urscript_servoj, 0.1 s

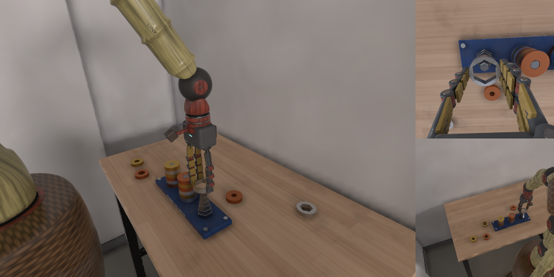R joints 31 9 36 103 0 32 -13, 441 -251 139, -1 0 -100, 31 95 0, 56. Torso joints 324. Base. Camera 3 -643 533, 70 58 -41, 62 -79 -6
servoj([0.5492, 0.1567, 0.6253, 1.7954, -0.0038, 0.5658, -0.2274])
rq_move(147)
set_torso([0.324])
set_base([0.000, 0.000, 0.0000])

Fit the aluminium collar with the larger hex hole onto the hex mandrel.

servoj([0.5503, 0.1618, 0.6292, 1.7941, -0.0031, 0.5584, -0.2291])
rq_move(179)
